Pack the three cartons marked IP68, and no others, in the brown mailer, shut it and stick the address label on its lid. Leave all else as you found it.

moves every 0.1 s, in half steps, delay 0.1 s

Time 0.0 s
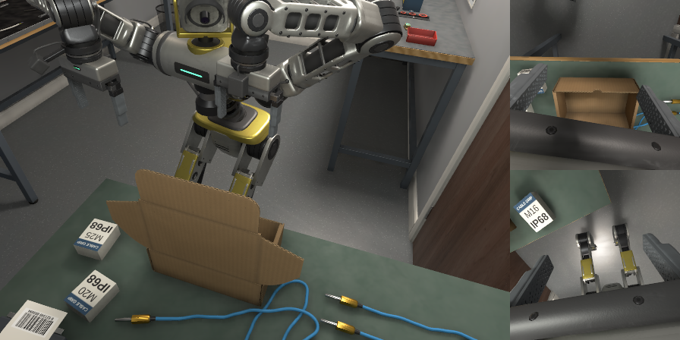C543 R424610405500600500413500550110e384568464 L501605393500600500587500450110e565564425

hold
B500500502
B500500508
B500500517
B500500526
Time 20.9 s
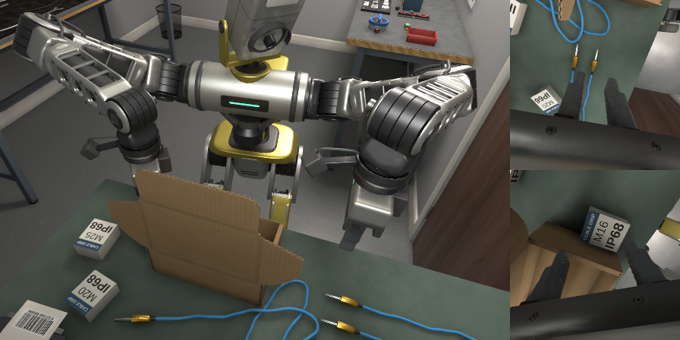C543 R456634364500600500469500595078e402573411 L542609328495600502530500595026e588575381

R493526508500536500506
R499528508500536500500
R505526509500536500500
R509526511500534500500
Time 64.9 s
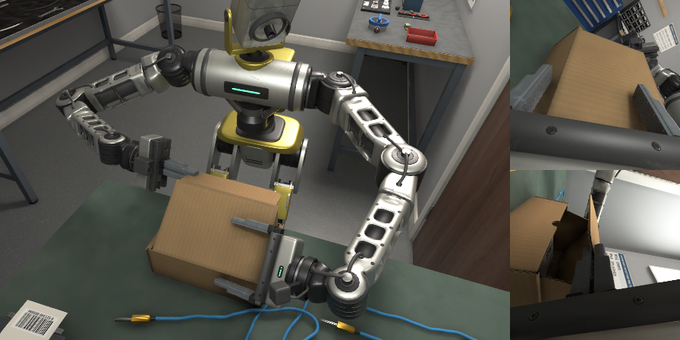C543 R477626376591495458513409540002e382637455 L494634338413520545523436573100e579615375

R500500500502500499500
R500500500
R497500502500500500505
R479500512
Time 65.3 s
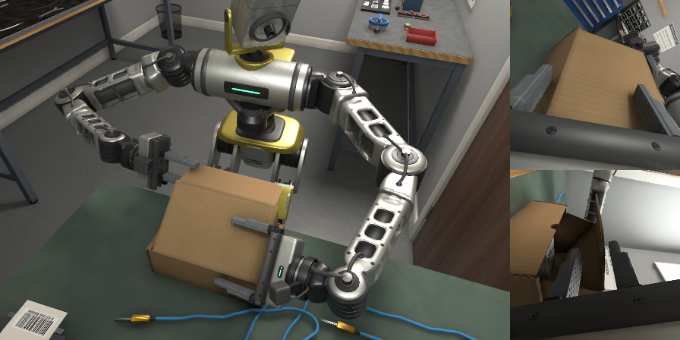C543 R476625377590495458511407536039e381637456 L494634338413520545523436573100e579615375

R462500520500498503510
R469486522505496513500
R488472520511494527510
R502464516513492533500
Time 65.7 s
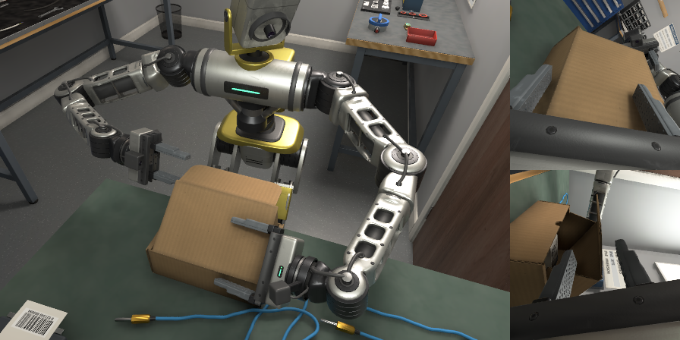C543 R471624380591499459515407534049e379633461 L494634338413520545523436573100e579615375

R510462513514490534509
R513462513516490533500 L500500500
R516460510516492533507
R529464505513492533500
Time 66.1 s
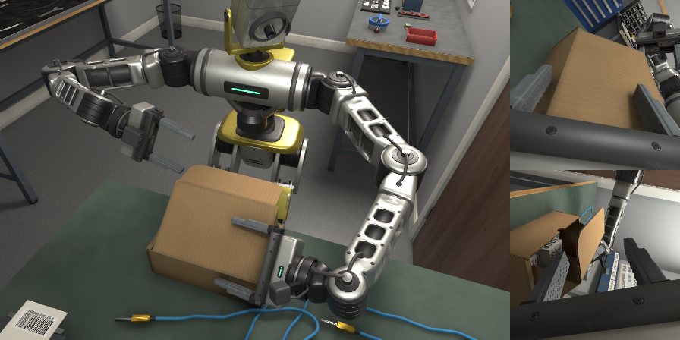C543 R472616383591526467536410526068e378617456 L494634337413520545523436573100e579615375

R549472497512488529500e530438428
R576486486509486518500
R595496476505486509500
R600502472504486505500
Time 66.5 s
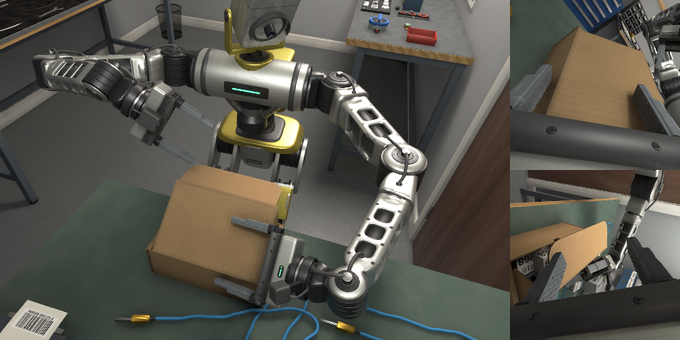C543 R483610383585547477551417522075e384605441 L494633338413520545523436573100e579615375

R591504474502488506500
R569514481497492505500
R546524487488496504500
R524534491479498506500
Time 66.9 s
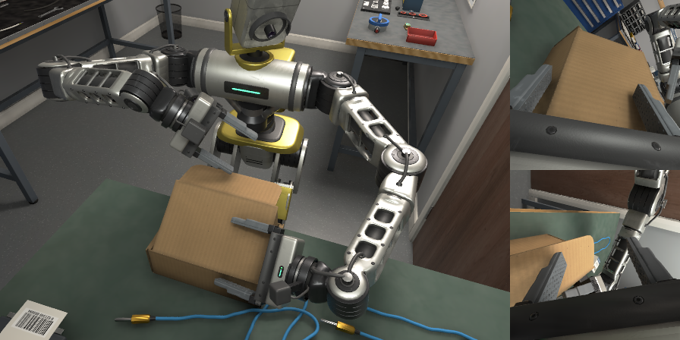C543 R502612377585551485553420526075e397601424 L494633337413520545523436573100e579615375

R512536496472500507500
R503536498466500509500
R499532496465500510500
R497528492465500510500
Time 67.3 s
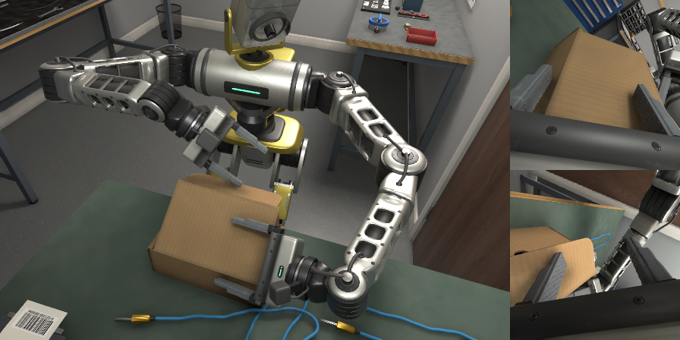C543 R506620376581552474558432544074e397600423 L494633338413520545523436573100e579615375

R496526488464500513500
R495524487464500513500
R495520484463500511500e498484507
R492518481463500511500 L500500503500502500500
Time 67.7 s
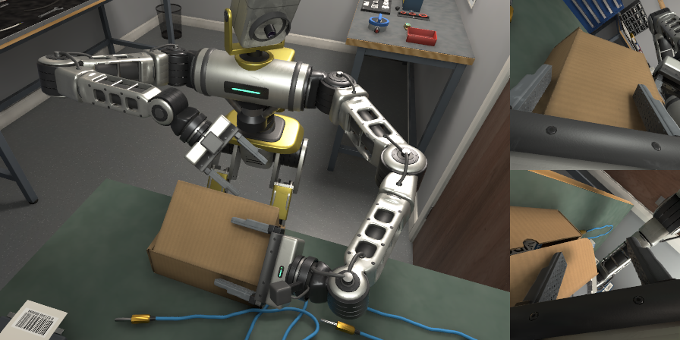C543 R505625374577551462563448559074e397598425 L494633337413520544523436573100e579615375

R493514478465502510500
R493510478469502509500
R492508481476502509500
R496502485485502504500
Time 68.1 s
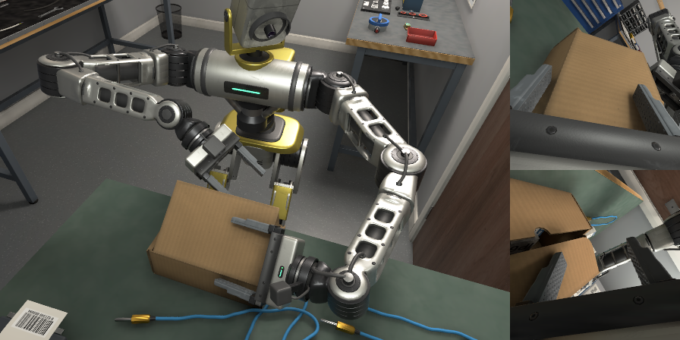C543 R504629371573545449566472570074e396600424 L494633337413520544523436573100e578615375

hold
R498496494
hold
L501506504497502500500
R499504498502500499500 L499508506491502502500
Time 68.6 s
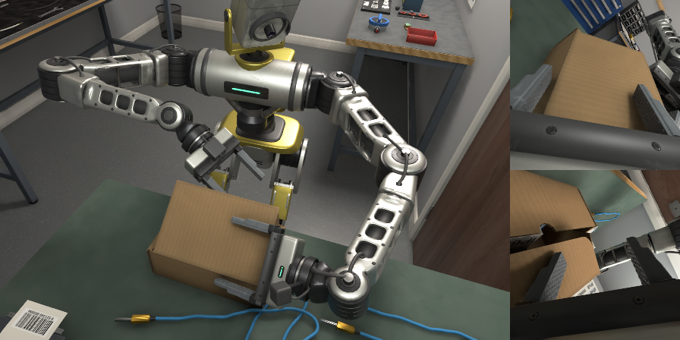C543 R504629370573544447566475570074e396601424 L494633337413519544523435573100e578615375

R500510500504500499500 L501510507485502504500
R500512503504502499500 L502512509482502504500
R500512503506502498500 L503512508481502502497
R500510503506502498500 L502514506481502502500
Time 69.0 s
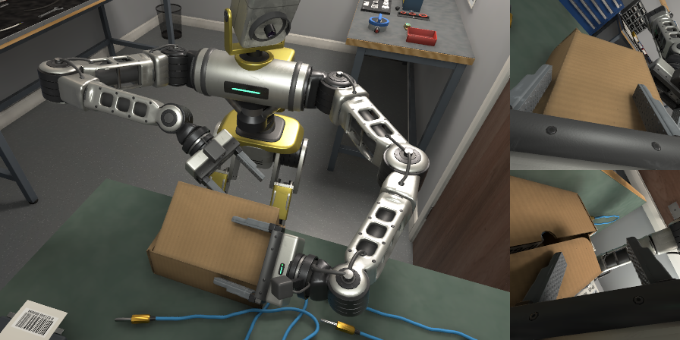C543 R504632371573545449566472570074e396602424 L494633338412520543525442577100e580615375

R501510502504500499500 L502512506482502504500
R505504506503496498500 L502512506
R511498514505490496500e501486502 L501510504493500501500
R517494522505486493500e502478503 L501512504488500501500
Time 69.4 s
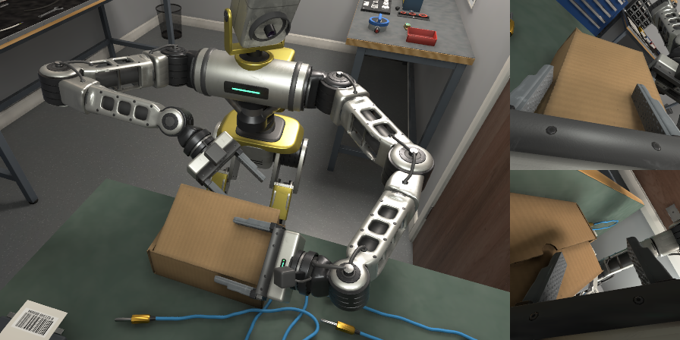C543 R505634373575546452565468569074e396603424 L494634339412522541526450583097e583616376

R521492530507482492500e504480502 L502510503481500505500
R518494529505484493500e501488502 L502514506475502507500
R514494522503488495500e503488500 L502516506468502508497
R508498514 L502518506465500510500
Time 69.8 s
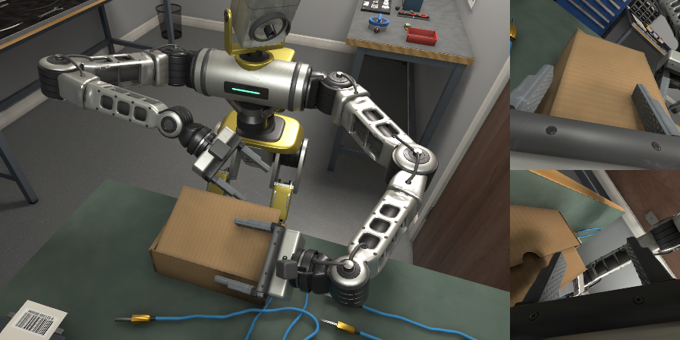C543 R509632379582543463554462576075e397599424 L495636340411524538529464589097e586617377

R502498503502498499500 L504516505466500509500
R500500500 L502516503472500507500
L501514502479500506500
L501510502487500503500
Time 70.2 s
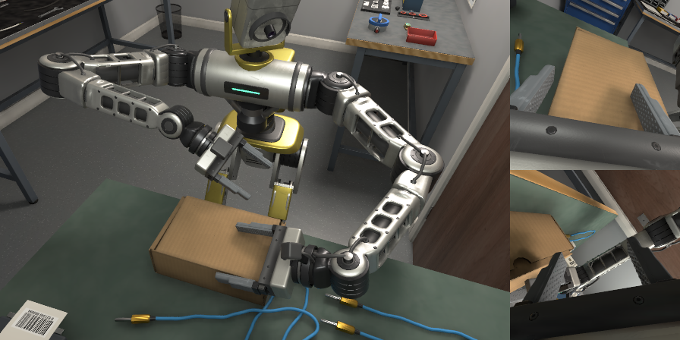C543 R510632380584543465552461576075e397598424 L495639341409526533530485594094e589618379

hold
L500506500
hold
R498500497498500501500 L502502499500500500503
R485500487496500508500 L503484495
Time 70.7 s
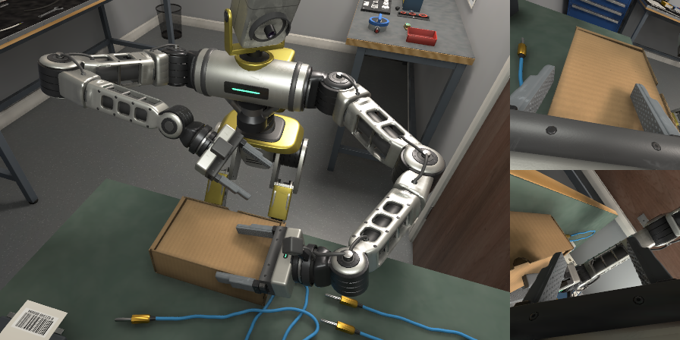C543 R510632380583543465552461576075e397598424 L495639341409526532530491595094e590619379

R469498476491502517500 L510464490
R453498466487504525500 L513454490495500491500
R442498459483504531500e497488512 L515460493491500479486e501448502
R435496457483504534500e493474521 L513470497488500471500
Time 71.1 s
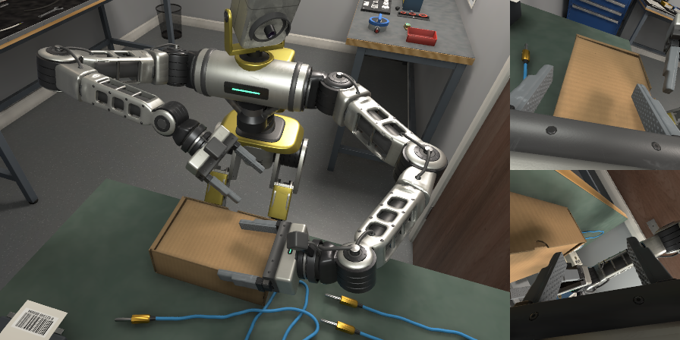C543 R504632375577550461557472577075e396595427 L497633339410529531530491595097e590616379

R433496456483506534495e496468521 L513482500487500470476
R434494455482506535500e498474517 L512488503485500468500
R433496453482504535496e498478514 L515488503487500467478
R433496456483504534500 L515486503487502467500
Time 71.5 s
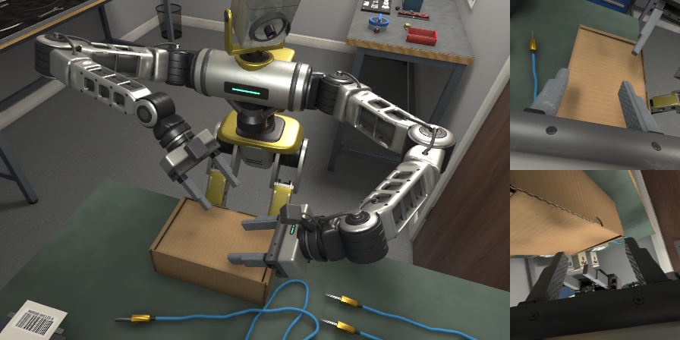C543 R489631366561562451563498577070e395590431 L500628339418551527528495596061e590604380

R434496458483506534497 L515486503485502468489
R433498456483506534500 L515488503485500468500
R434498455482504535496 L515488503487500470500
R433500453482504535500 L511490504490500475500
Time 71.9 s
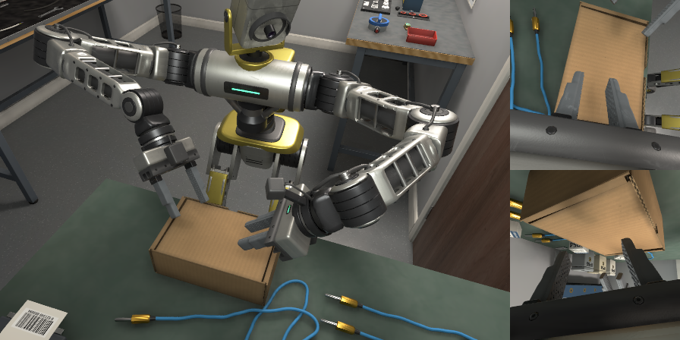C543 R474630356542569441563524574063e395586433 L503625340434572521528498596028e588595381

R434498455483506534496 L509494505492500481500
R434500455483506534500e507486502
R436500454482504535496e507488499 L501498502498500497500
R436502454482504535500e506494495
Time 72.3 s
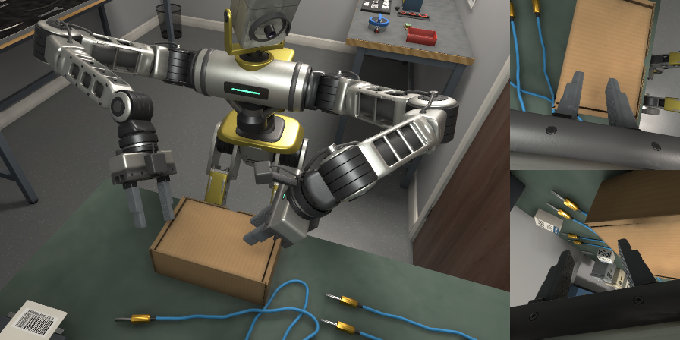C543 R458630345520568430554552566051e396583434 L505624341445582516528500596028e586589382

R436504454482506532497e507498492
R437506453482506532500
R439506451483504534500
R439508451482504535500
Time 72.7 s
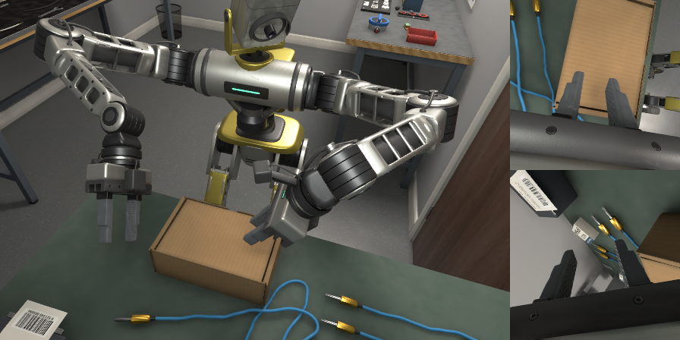C543 R445631336503562422543570557048e397583432 L505624341445582516528500596028e586589382

R440510450482504535500
R443512450483506534500
R446512451482506532497e514514476
R455512459484504528497e511516479
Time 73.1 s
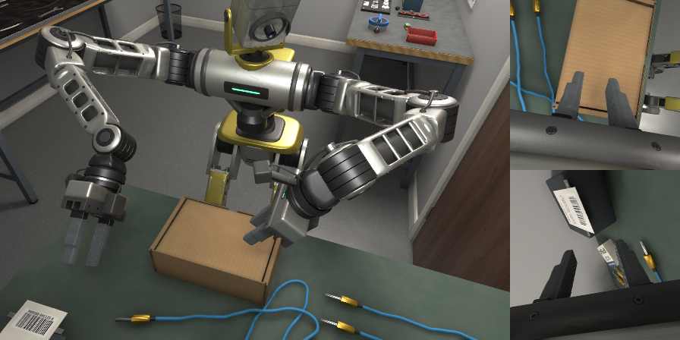C543 R432633325485550415524586546048e399587428 L505624341445582516528500596028e586589382

R467508470489502521500
R482504484494502512500
hold
R500500500
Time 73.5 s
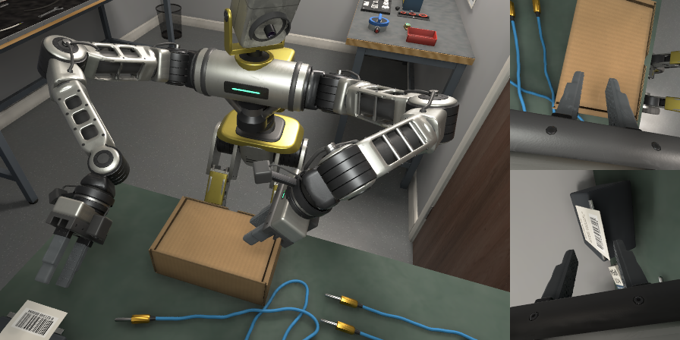C543 R425635319476539411510592538045e400589424 L505624341445582516528500596028e586589382

hold
hold
hold
R496506488
R493510475
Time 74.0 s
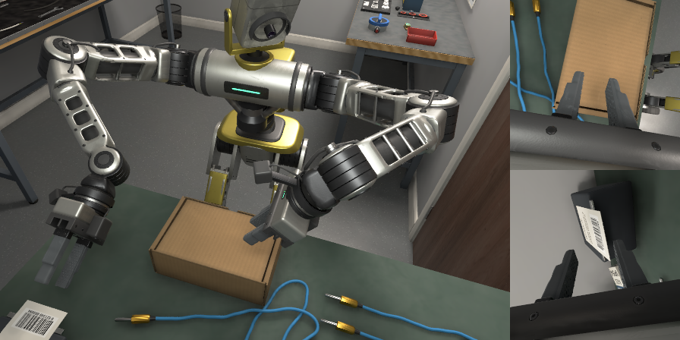C543 R425635318476539411510592538045e400590424 L505624341445582516528500596028e586589382

R492514468
R492514468
R491514469
R493512472
